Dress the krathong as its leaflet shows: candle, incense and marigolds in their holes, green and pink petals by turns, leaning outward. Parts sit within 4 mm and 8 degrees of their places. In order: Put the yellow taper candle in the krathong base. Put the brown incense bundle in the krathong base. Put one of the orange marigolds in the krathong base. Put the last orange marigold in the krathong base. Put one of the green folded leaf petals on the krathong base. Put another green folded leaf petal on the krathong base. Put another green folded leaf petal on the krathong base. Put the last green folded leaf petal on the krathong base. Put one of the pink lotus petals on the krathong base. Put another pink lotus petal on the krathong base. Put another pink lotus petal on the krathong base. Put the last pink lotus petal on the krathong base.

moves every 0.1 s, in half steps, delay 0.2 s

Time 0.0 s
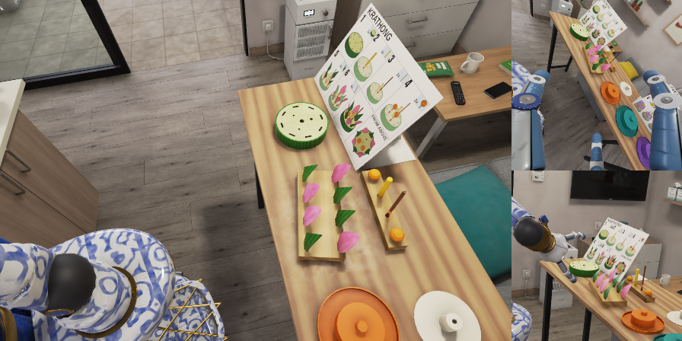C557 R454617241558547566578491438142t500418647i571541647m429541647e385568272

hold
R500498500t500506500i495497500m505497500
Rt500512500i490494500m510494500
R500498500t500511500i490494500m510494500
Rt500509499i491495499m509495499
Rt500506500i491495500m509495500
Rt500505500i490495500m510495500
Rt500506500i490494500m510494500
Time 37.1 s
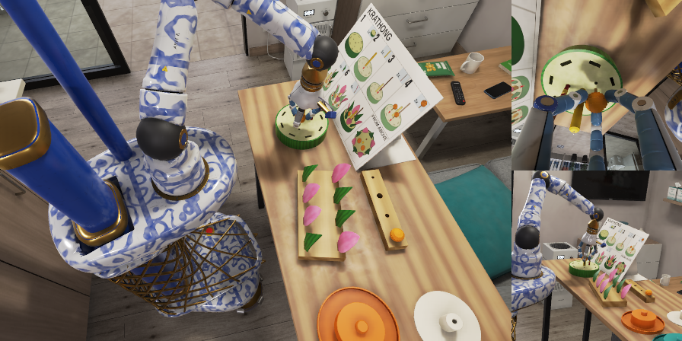C557 R527674409490598515401492487029t500476646i519511647m481511647e463577419

R502514501495500502500
R502522501493500501500
R500524500
R498520499
R500514500
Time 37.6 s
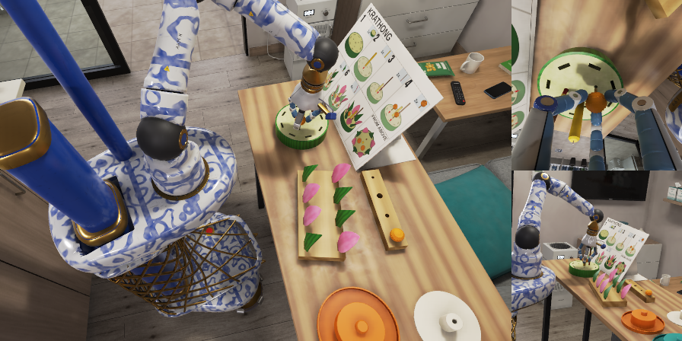C557 R528677409489599511401490487029t500476646i519511647m481511647e464579421

hold
hold
hold
hold
hold
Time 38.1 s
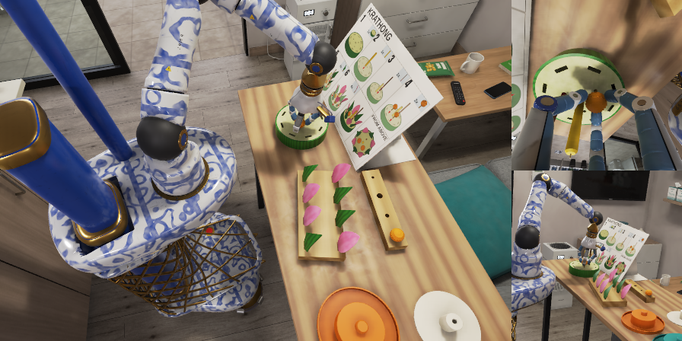C557 R528680409489599511401490487029t500476646i519511647m481511647e465580422

hold
hold
R500508500
R500516500
R500520500
R501518498
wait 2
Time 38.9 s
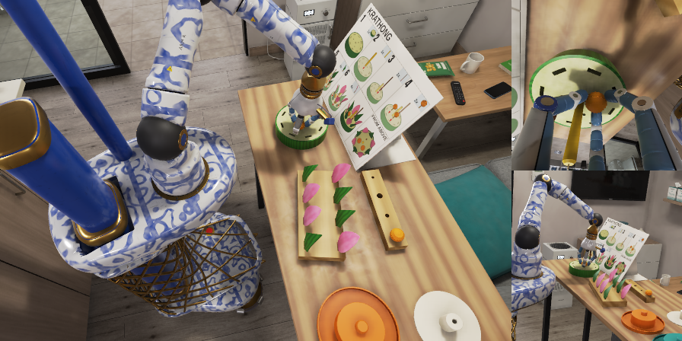C557 R528682409489599511401490487029t500476646i519511647m481511647e466581422

hold
Rt500502499i499499499m502499499
R500498500t500499500i499500500m501500500
Ri501500500m499500500
R500496500t500498500i501501500m498501500
Rt500498500i502501500m498501500
Rt500497500i503502500m497502500
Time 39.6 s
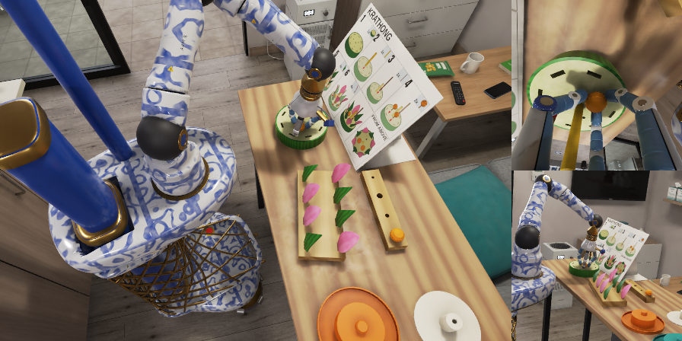C557 R528683409489599511401491487031t500475646i520511647m480511647e466582422

Rt500496500i505503500m495503500
hold
hold
R500494500t500499500i502501500m498502500
R500488500t500498500i502501499
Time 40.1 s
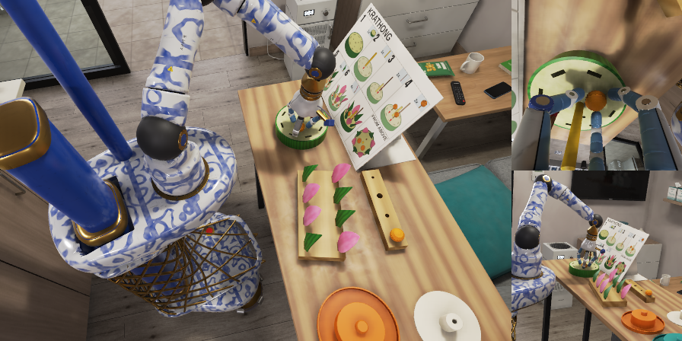C557 R528683409489599511401491487041t500470646i525514647m475514647e466582422

R502472496498498499500
R509460491499494497500t500499500i501501500
R520452477499482493500
R535452457499468488500e505478476
R547460436499452484500e518478469
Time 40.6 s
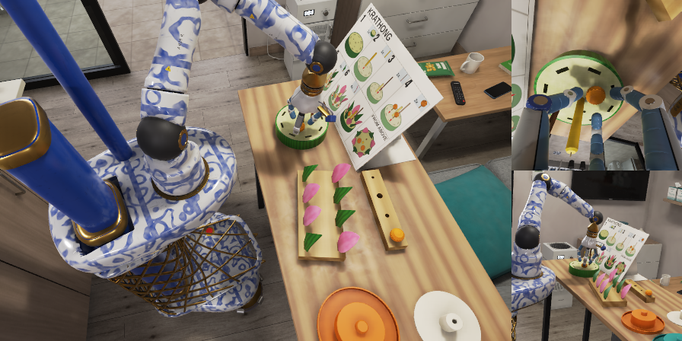C557 R528678408490599510401491485046t500468646i527515646m473515647e464579421

R558468422496440480500
R564472411494434477500
R563474408489434477500
R565478405486432478500
R568486402485428481500
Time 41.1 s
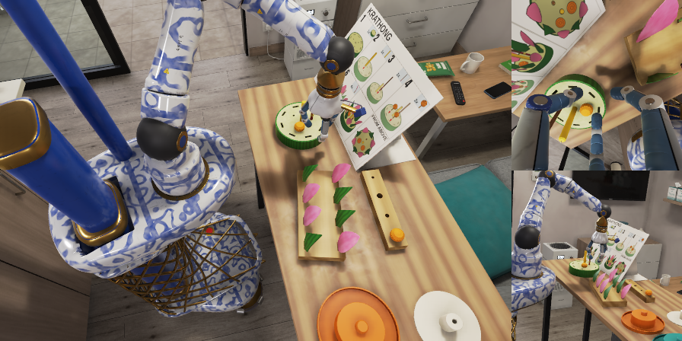C557 R541668391501600506417504445047t500468646i527516647m473516647e469573411

R568492397484426488500
R568496393481426493500
R566502392480424499500
R564508393480424504500e576528450
R560516396481426511500
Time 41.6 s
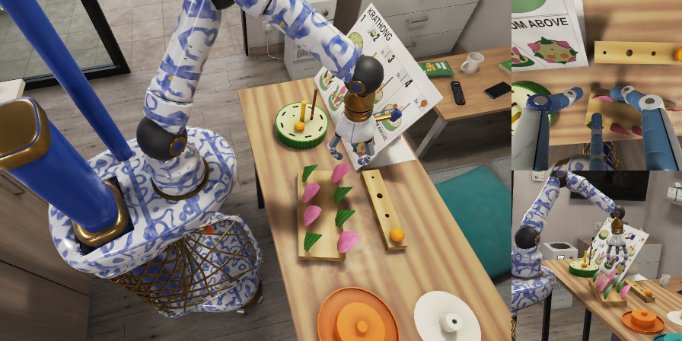C557 R558665364513599498468502405047t500468646i527516647m473516647e482571397

R556522403483430516500
R551528409484434519500
R547532409486434520500
R542534414489436522500
R538532423490442520500
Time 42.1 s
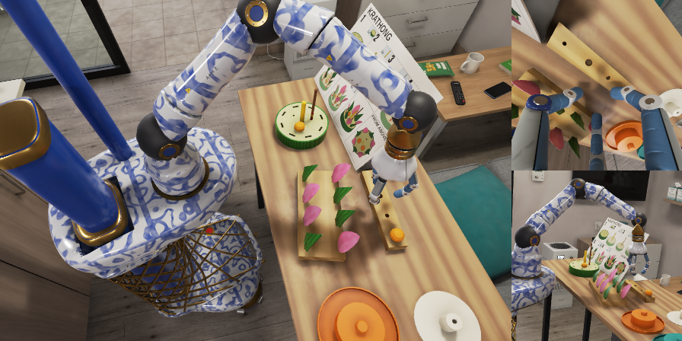C557 R573669338505599489532488406047t500468646i527516647m473516647e503581383

R528524443494458513500
R518514464496474507500
R508506484498486504500
hold
R500500500
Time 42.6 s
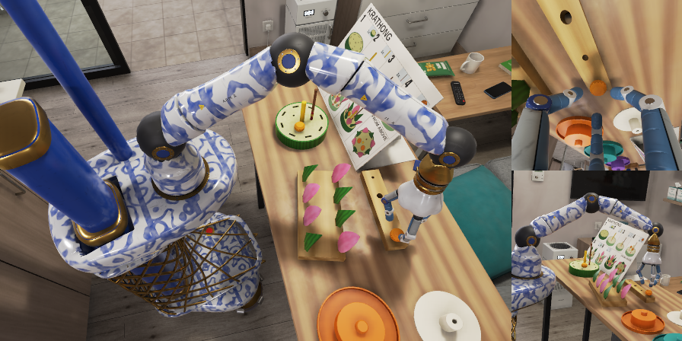C557 R581676320495598482571491430047t500468646i527516647m473516647e515594370

hold
hold
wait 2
R500508500
R500516500
R498528499
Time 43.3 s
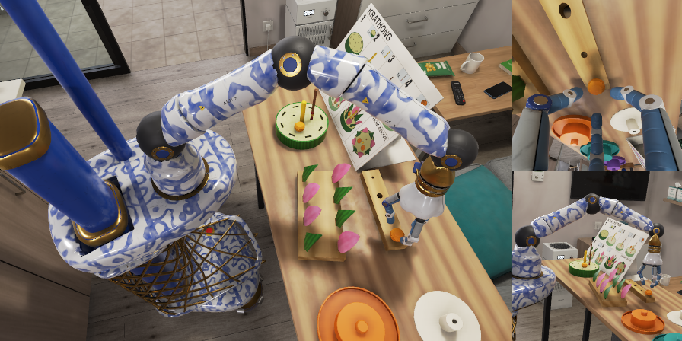C557 R582676320496598482573490432047t500468646i527516647m473516647e515595369

R498536499
R500536500
R500530500
R500520500
R500512500
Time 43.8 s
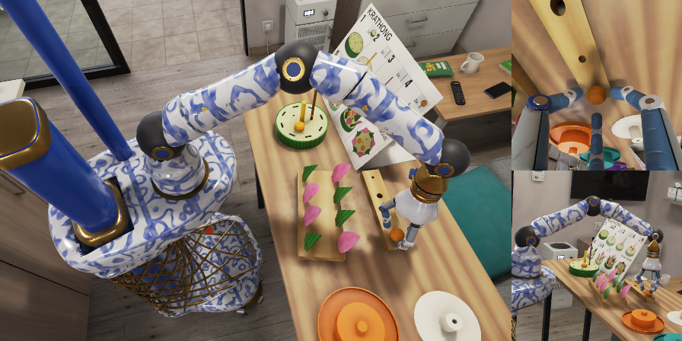C557 R582683320495598482573491432047t500468646i527516647m473516647e516598369

R500506500
hold
hold
hold
Rt500505500i496497500m505497499
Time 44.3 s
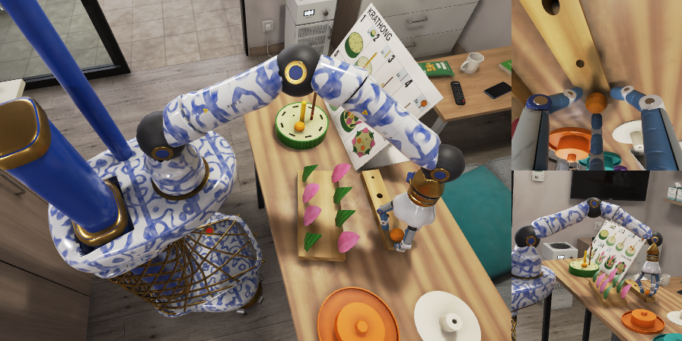C557 R582687320496598482573490432047t500468646i527516647m473516647e517599369

hold
Rt500505500i495497500m505497500
Rt500505500i495498500m504498500
Rt500505500i495498500m504498500
Rt500505500i495497500m505497500
Rt500500501i498499500m502499500
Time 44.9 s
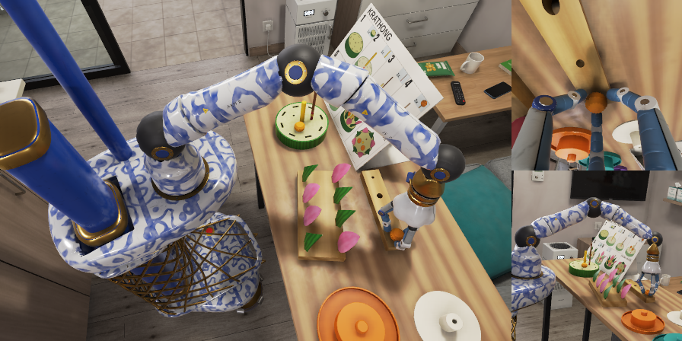C557 R582687320496598482573490432033t500475646i521513647m479512647e517599369

Rt500503499i496497498m504497498
Rt500503498
Rm504498498
hold
hold
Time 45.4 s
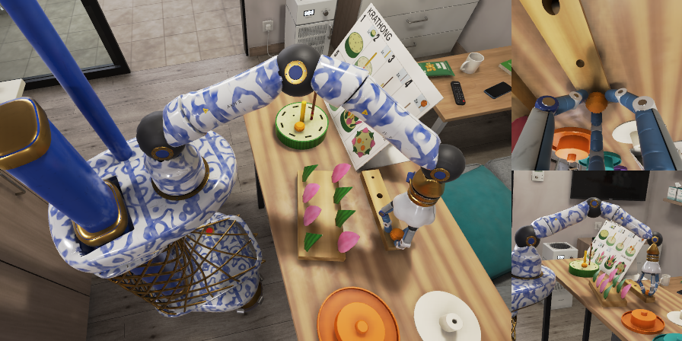C557 R582687320496598482573490432029t500477647i520511647m480511647e517599369

R500492500
R500484500
R500470500
R499456502
R495442511501500498500e484474514
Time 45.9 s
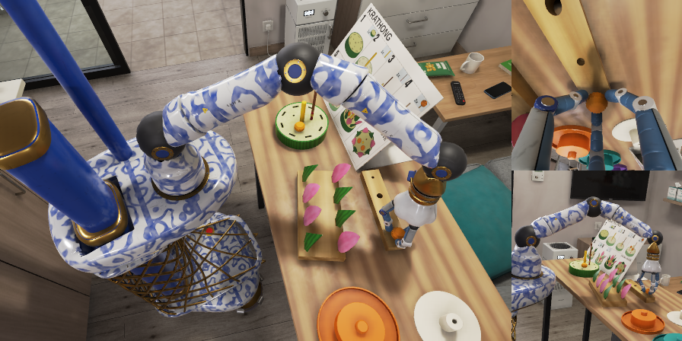C557 R582684320496598482573490432029t500477646i520511647m481511646e517598369

R489434526502500496500e475460523
R479434552504498493500e456440536
R467436573503496488500
R459440589505496485500
R452444599506496483500
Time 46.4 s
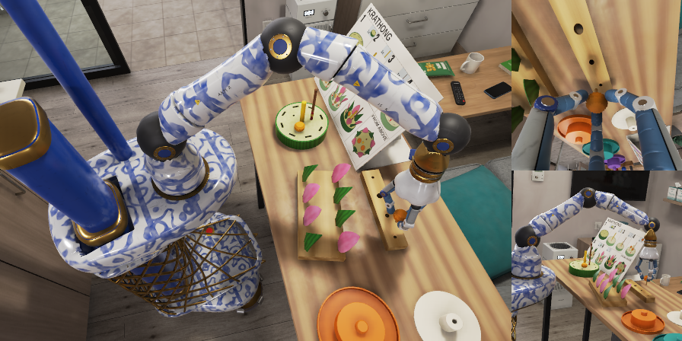C557 R579669327500599483573488432029t500477646i520511647m481511646e511589374

R443456603508496484500
R432470607508496484500
R420482612505496485500
R411492614504496487500
R405498616504496491500e387454503
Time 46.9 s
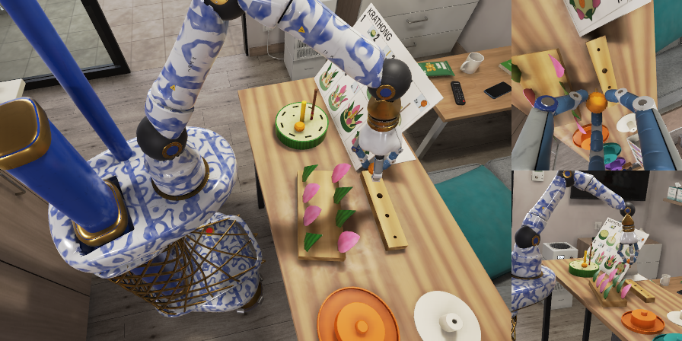C557 R564658353517598489573480434029t500477646i520511647m481511646e485567385

R403500615503496495500e398466495
R404500613
R405498612500500504500
R407498608497500510500
R408500606495502515500
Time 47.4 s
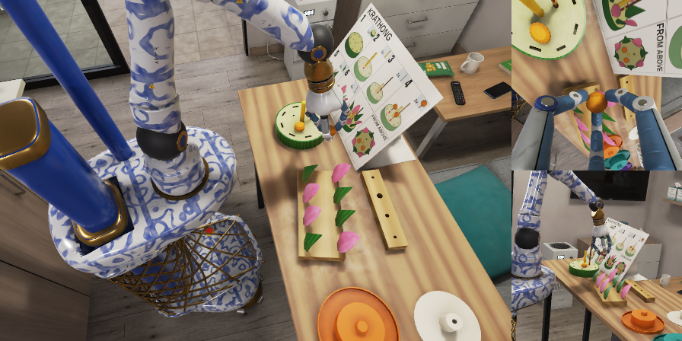C557 R540658384525597492573476436029t500477646i520511647m481511646e457556384

R406500605494502517500
R409500604495502520500
R436508594494502522500
R469520581493502523500
R516538563495502520500m503497498
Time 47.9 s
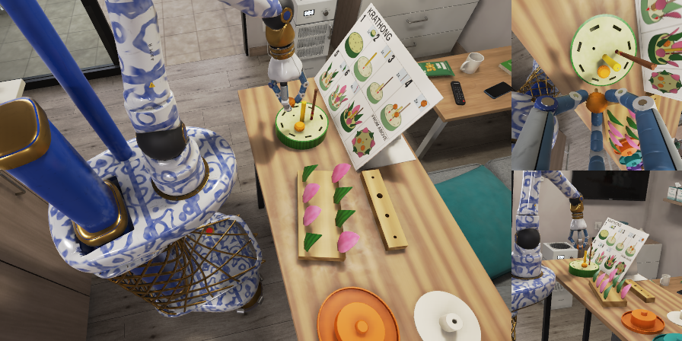C557 R516658411512598487575483436029t500477646i520511647m481511646e447555384

R547550545497502516500
R556558527498502513500
R545556518498502508500
R526542506
R511528501
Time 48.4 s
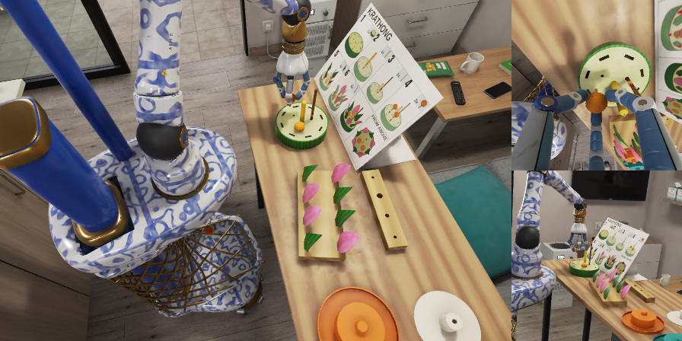C557 R522669423498598482576490435029t500477646i520511647m480511646e455566408

hold
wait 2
Rm503499499
hold
R500500500
hold
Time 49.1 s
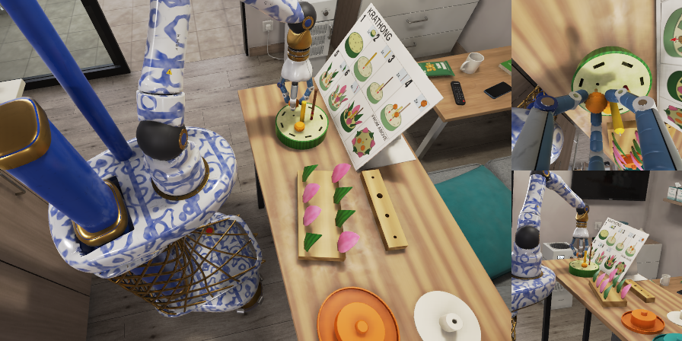C557 R524674424497598482576490435029t500477646i520511647m480510646e459571413

hold
R501504498503500499500
R502508496504500497500e498502504
R502514496504500497500
R501516498504500495500
R502518496
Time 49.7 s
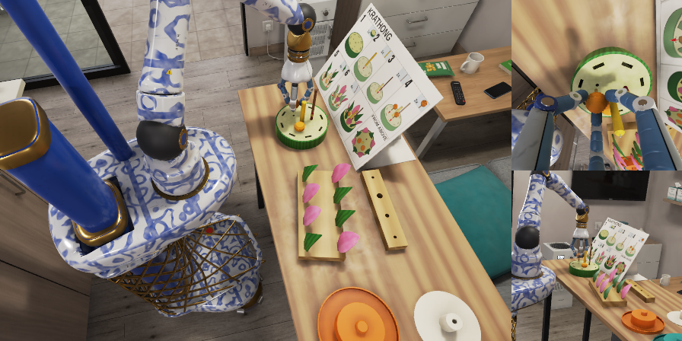C557 R524675424498599484575491435029t500477646i520511647m480511646e459571413

R501518498503500499500
R500514500
R500508500
R500504500
hold
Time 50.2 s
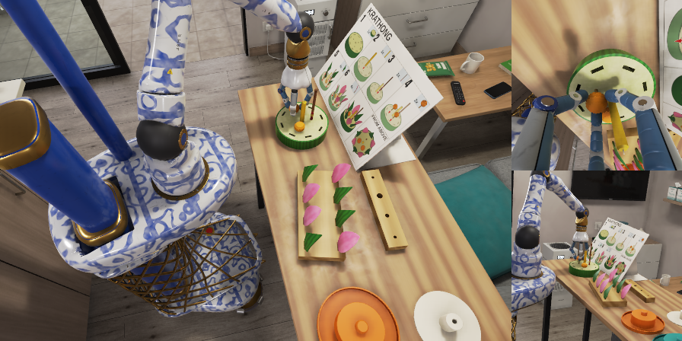C557 R525679423500599486575491435029t500477646i520511647m480511646e460571414

hold
hold
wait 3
R500506500
R500514500
R500518500
